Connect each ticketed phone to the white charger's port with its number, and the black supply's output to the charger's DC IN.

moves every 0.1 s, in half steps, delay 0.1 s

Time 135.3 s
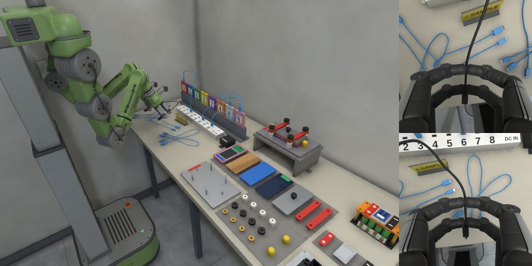C532 R449650542541589520548497412000t519493631i518505632m482507631r482492631e395640474 L424653575530594519541505409000t518507632i518494632m482493631r482508631e340632547

R587448475528510442500 L584434488536488434500
R593450474529508436500 L591444484540494433500
R597450477530506431500 L597450483542498433500
R596450479530504431500 L595452482540500433500
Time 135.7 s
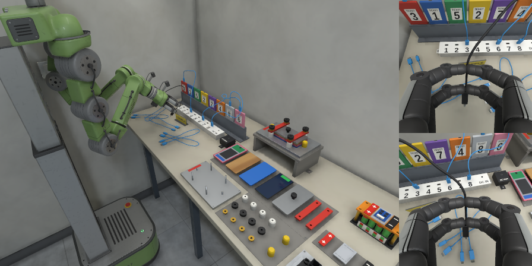C532 R467638537572563529538498408000t519493631i518505632m482507631r482492631e390641462 L441638574563565542553503415000t518507632i518494632m482493631r482508631e335635546

R594454478530504435500 L593454484540500435500
R586460479527502438500 L587458485537500438500
R566470485520502451500 L568470485530502453500
R545482491513500466500 L547482487521504467500
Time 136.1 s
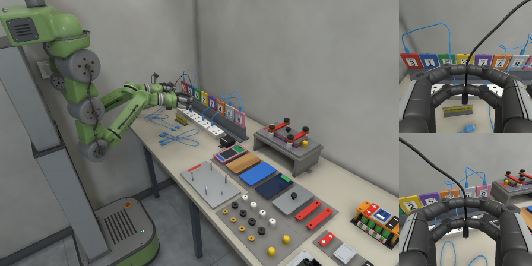C532 R487627533592518534535501406000t519493631i518505632m482507631r482492631e383640455 L461627572581520555556501417000t518507632i518494632m482493631r482508631e337638546

R521490496507500483500 L522492492511502484500
L505496497
R496498499500500498500
hold
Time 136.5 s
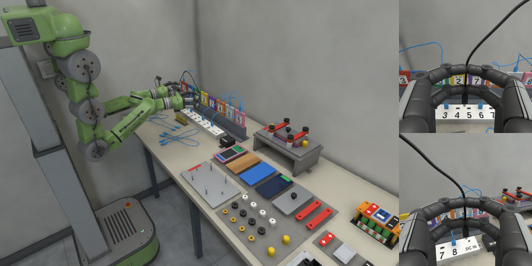C532 R493624531594502535535502406000t519493631i518505632m482507631r482492631e382640455 L467624570584503555555501416000t518507632i518494632m482493631r482508631e340639545

hold
hold
L500500500
hold
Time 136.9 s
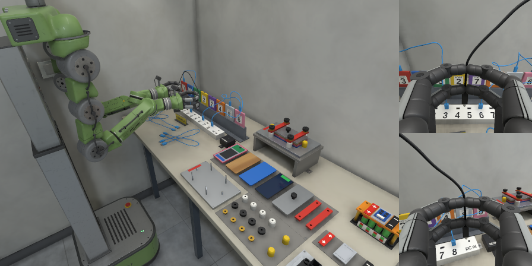C532 R493624531594502535535501406000t519493631i518505632m482507631r482492631e382640455 L467624570584503555555501416000t518507632i518494632m482493631r482508631e340639545

L498500502
hold
hold
hold
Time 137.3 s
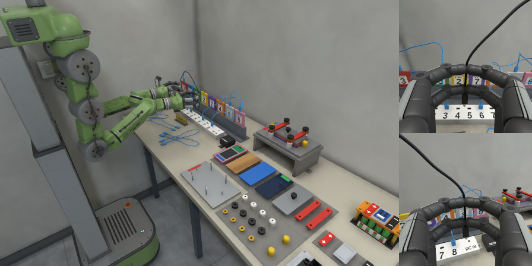C532 R493624531594502535535501406000t519493631i518505632m482507631r482492631e382640455 L467624570584503555555501416000t518507632i518494632m482493631r482508631e340639545

hold
B500499500
B500497500
B500495500
B500493500
B500492500
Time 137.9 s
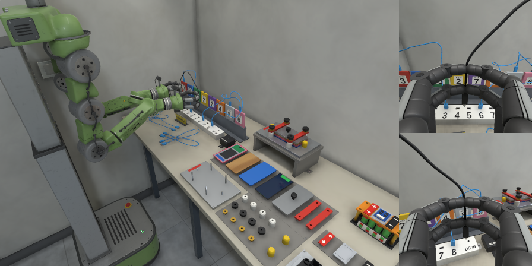C532 R494624531594502535535501406000t519493631i518505632m482507631r482492631e383640454 L468624570584503555555501416000t518507632i518494632m482493631r482508631e341639545

B499491500
B499491500
B499490500
B500489500
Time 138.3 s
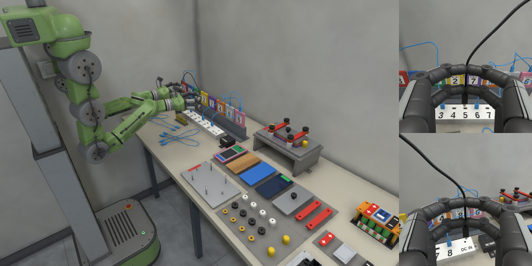C532 R496624528594502535535501406000t519493631i518505632m482507631r482492631e384640451 L470624567584503555555501416000t518507632i518494632m482493631r482508631e342639542

B500489500
B500489500
B500490500
B500491500
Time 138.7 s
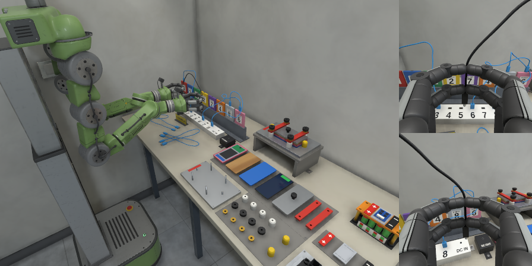C532 R498624524594502535535501406000t519493631i518505632m482507631r482492631e387640448 L472624563584503555555501416000t518507632i518494632m482493631r482508631e345639538

B499492500
B499492500
B500494500
B500495500
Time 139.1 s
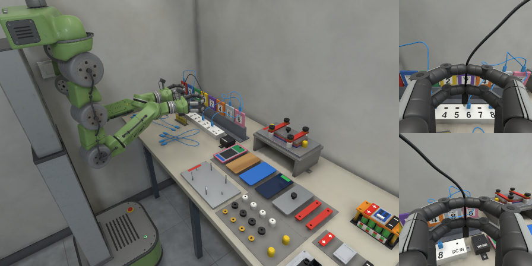C532 R500624521594502535535501406000t519493631i518505632m482507631r482492631e389640445 L474624560584503555555501416000t518507632i518494632m482493631r482508631e346639535

hold
B500498500
B500492500
B499479500
